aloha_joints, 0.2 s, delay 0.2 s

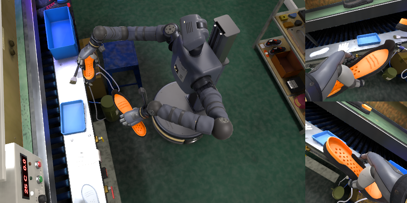R joints 70 36 -30 99 53 -103 43, 598 -221 913, 3 21 -98, 100 -6 2, 63, tips 15 9 124, 21 87 125, 4 86 126, -12 99 122, -28 106 101. L joints -27 131 40 120 101 -40 74, 499 155 914, -1 -43 -90, -100 -5 3, 65, tips 15 -5 124, 21 -87 126, 4 -84 126, -12 -83 121, -27 -88 110. Torso joints 449. Base. Camera 615 675 2156, -19 -39 -90, -92 40 2
[-0.479, 2.278, 0.705, 2.088, 1.770, -0.700, 1.285, 0.68, 0.015, -0.005, 0.124, 0.021, -0.087, 0.126, 0.004, -0.084, 0.126, -0.012, -0.083, 0.121, -0.027, -0.088, 0.110, 1.216, 0.631, -0.525, 1.725, 0.928, -1.798, 0.744, 0.65, 0.015, 0.009, 0.124, 0.021, 0.087, 0.125, 0.004, 0.086, 0.126, -0.012, 0.099, 0.122, -0.028, 0.106, 0.101, 0.449, 0.000, 0.000, 0.000]

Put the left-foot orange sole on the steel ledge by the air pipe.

[-0.472, 2.278, 0.705, 2.093, 1.768, -0.703, 1.290, 0.53, 0.016, -0.015, 0.124, 0.021, -0.080, 0.126, 0.004, -0.081, 0.126, -0.012, -0.083, 0.121, -0.027, -0.090, 0.108, 1.216, 0.634, -0.522, 1.731, 0.930, -1.801, 0.747, 0.50, 0.016, 0.023, 0.123, 0.020, 0.076, 0.125, 0.004, 0.082, 0.126, -0.012, 0.099, 0.122, -0.028, 0.106, 0.101, 0.449, 0.079, -0.002, -0.044]
